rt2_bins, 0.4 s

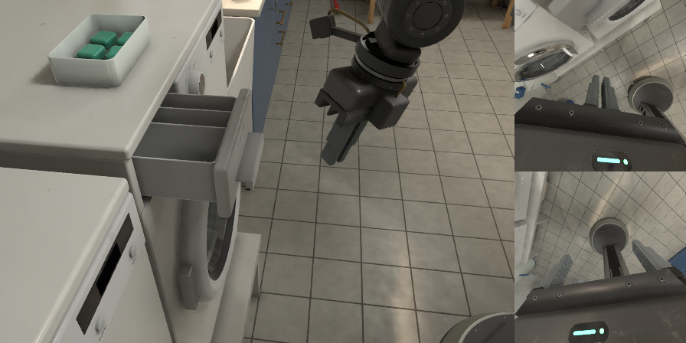R 385 35 1225, 0 0 -100, 0 -100 0, 110. L 319 609 1193, 21 22 -95, 2 -98 -22, 7. Camera 2 957 1566, 61 -44 -66, -59 -80 -2

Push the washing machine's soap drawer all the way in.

0 128 128 128 128 128 128 0 197 127 102 158 98 126 254
